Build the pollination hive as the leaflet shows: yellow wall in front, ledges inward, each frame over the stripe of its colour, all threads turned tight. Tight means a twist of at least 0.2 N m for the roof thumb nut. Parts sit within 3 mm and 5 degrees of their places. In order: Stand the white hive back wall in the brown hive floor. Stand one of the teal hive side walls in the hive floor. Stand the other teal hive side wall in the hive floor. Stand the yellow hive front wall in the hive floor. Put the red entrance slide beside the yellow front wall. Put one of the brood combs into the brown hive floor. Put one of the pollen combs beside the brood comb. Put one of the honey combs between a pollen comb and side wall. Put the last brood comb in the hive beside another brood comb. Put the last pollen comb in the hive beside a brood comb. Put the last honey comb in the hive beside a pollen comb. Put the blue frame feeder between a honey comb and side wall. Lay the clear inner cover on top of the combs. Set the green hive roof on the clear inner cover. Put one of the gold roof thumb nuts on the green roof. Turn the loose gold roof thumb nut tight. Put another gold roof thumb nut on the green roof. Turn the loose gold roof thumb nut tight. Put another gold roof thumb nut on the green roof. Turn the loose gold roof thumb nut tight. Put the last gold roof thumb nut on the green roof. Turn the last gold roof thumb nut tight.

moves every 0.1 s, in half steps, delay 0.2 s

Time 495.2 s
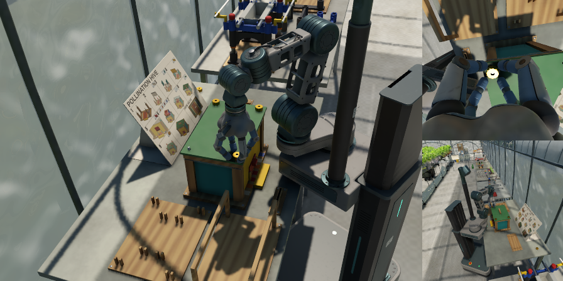C539 R509713498499600500449499586036t500473657i528500657m500528657r472500657e569635536

R500500500500380500500
R500500500500380500500
R500500500500378500500
R500498500500378500500
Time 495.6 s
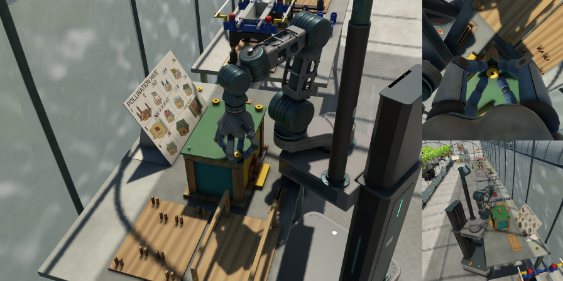C539 R509713498500600500401500514035t500473657i528500657m500527657r472500657e565634541

R500498500500378500500
R500500500500380500500
R500500500500380500500
R501500502500378500500
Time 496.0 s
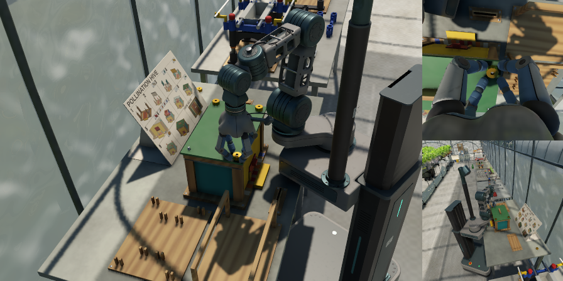C539 R509712498500600500427500432035t500473657i528500657m500527657r472500657e562634546

R501498502500378500500
R500498500500380500500
R500500500500392500500t500511500i488500500m500489500r511500500
R500500500500412500500
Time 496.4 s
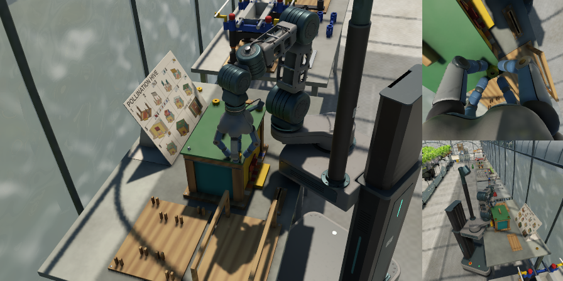C539 R509712498500600500507500400035t500473657i528500657m500527657r472500657e559633549

R500500500500442500500t500511500i488500500m500488500r512500500
R502500499500474500500t500504498i493500497m500494497r506500497
Rt500514491i477500485m500477485r522500486
R500502500t500525483i463500472m500463472r536500473
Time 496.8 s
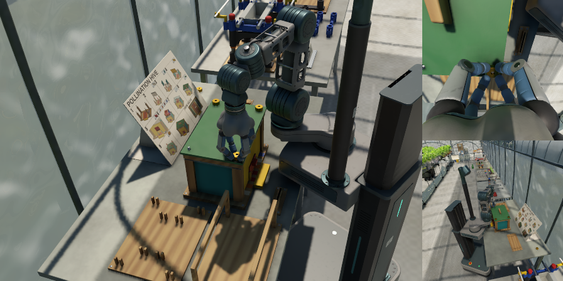C539 R509712498500600500550500414021t500480659i520500659m500520659r480500659e557633550

R500500500500500500500t500526482i461500470m500462470r538500471
Rt500520487i468500476m500469476r531500476
Rt500521487m500468476r532500476
R500504500500516500500t500521486i467500474m500467475r533500475
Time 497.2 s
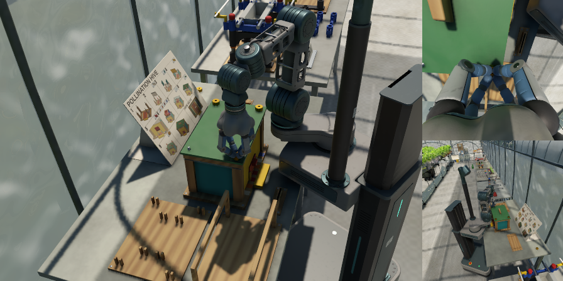C539 R509712498500600500551500414009t500486654i514500654m500513654r486500654e558633550

R500504500500544500500t500522486i466500474m500466474r534500474
R500504500500570500500
R500504500502588499500
R500504500502596499500
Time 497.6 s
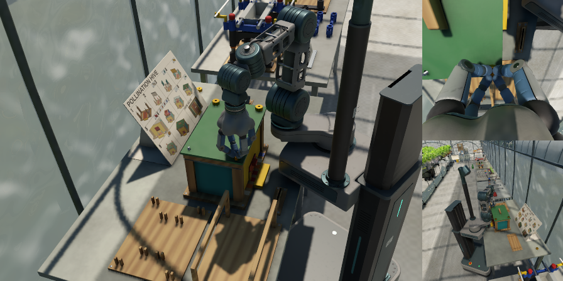C539 R509712498500600499526499403008t500486654i514500654m500513654r486500654e558633550

R500504500500598500500
R500504500500598500500
R500504500500598500500
R500504500502592499500
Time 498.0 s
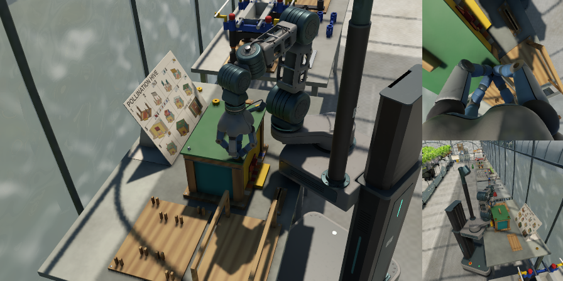C539 R509712498500600500458499409008t500486654i514500654m500513654r486500654e560634548

R500504500500584500500
R500504500500572500500
R502504499499562498500e511500485
R502504499499556498500
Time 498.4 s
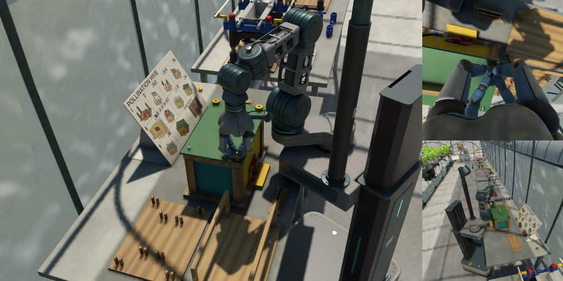C539 R509712498499600500414499449008t500486654i514500654m500513654r486500654e562634546

R502504499500552500500
R502504499500552500500
R502504499501552497500
R502504499501552497500
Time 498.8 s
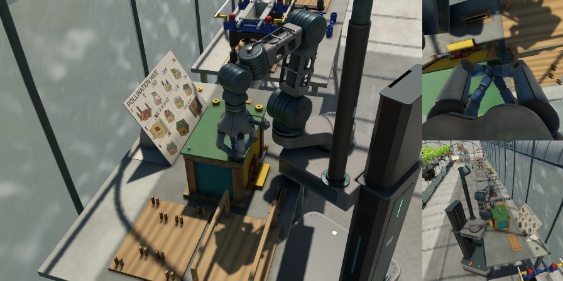C539 R509712498499600500401499485008t500486654i514500655m500513654r486500654e564634544

R502504499500552500500
R502504499500554500500
R502504499499554498500
R502502499499552498500
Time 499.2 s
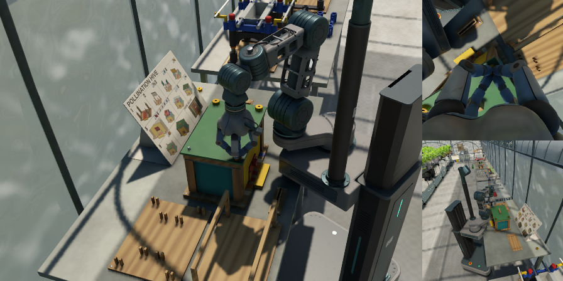C539 R509712498499600500402499522008t500486654i514500655m500513654r486500654e565634542

R502502499500552500500
R502502499500554500500
R502502499500554500500
R502502499499548498500
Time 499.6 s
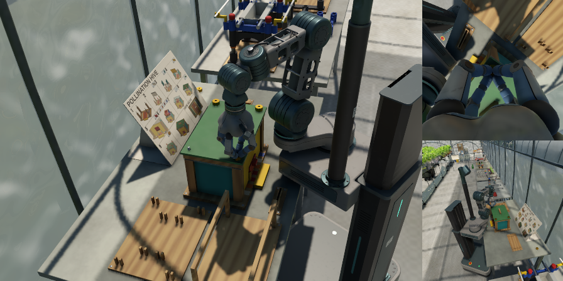C539 R509712498499600500416499555008t500486654i514500655m500513654r486500654e567634540

R502502499499536498500
R502504499500524500500
R502504499500522500500
R500500500500496500500
